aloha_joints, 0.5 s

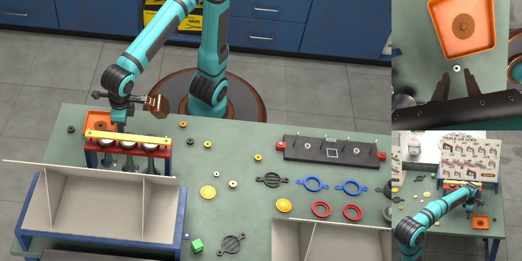R joints 36 -3 113 0 70 -122, 501 -324 50, 0 0 -100, -100 9 0, 31. Camera 1609 -147 1374, -64 4 -77, 0 100 5
[0.636, -0.054, 1.965, 0.003, 1.230, -2.122, 0.28]

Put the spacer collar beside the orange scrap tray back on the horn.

[0.636, -0.048, 1.989, 0.003, 1.200, -2.122, 0.28]
